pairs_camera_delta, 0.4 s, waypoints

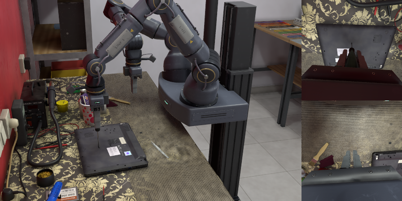R -76 -48 1637, 0 91 41, 30 39 -87, 8. L -198 82 1328, -1 91 40, -24 -40 89, 26. Base. Camera 747, 1 -91 -41

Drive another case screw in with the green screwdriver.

R: position x=+0 y=+0 z=+0 grip=+1 | L: position x=-1 y=+1 z=+1 grip=-26 | base forward=+0 left=+0 turn_left=+0.0
